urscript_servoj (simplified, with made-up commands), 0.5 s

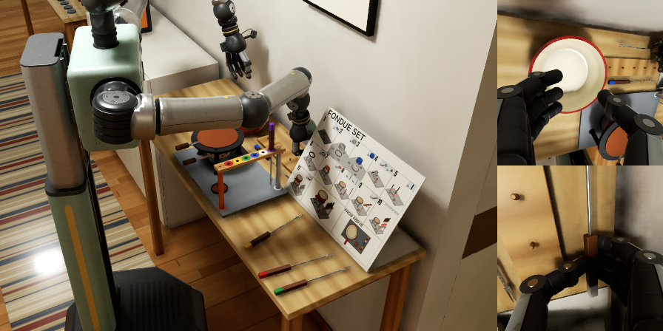R joints 83 -4 -92 51 -74 -12 125, 654 57 33, 20 7 -98, 93 30 21, 7, tips 0 2 137, 23 27 147, 0 27 147, -23 27 146. L joints 132 79 -123 118 -73 12 -119, 490 362 203, 24 -24 -94, 31 -90 31, 42, tips 0 31 145, 23 -29 147, 0 -29 147, -23 -30 147. Torso joints 723. Base. Camera 207 -1468 1135, 13 80 -59, 99 -16 -1
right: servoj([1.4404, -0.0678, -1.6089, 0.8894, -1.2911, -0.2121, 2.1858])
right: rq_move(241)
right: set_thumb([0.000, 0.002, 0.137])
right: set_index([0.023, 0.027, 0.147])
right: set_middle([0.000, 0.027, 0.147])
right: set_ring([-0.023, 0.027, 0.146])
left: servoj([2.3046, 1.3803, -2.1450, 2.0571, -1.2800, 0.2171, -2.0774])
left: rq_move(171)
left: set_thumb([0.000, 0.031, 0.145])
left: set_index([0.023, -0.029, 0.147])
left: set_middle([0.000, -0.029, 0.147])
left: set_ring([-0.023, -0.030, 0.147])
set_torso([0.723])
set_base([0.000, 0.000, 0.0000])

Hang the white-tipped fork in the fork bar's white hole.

right: servoj([1.7530, 0.0700, -1.7191, 1.3232, -1.3599, 0.0339, 2.5200])
right: rq_move(255)
right: set_thumb([0.000, 0.014, 0.131])
right: set_index([0.023, 0.020, 0.146])
right: set_middle([0.000, 0.020, 0.146])
right: set_ring([-0.023, 0.022, 0.145])
left: rq_move(170)
left: set_thumb([0.000, 0.032, 0.145])
left: set_middle([0.000, -0.028, 0.147])
set_base([0.000, 0.000, 0.0002])
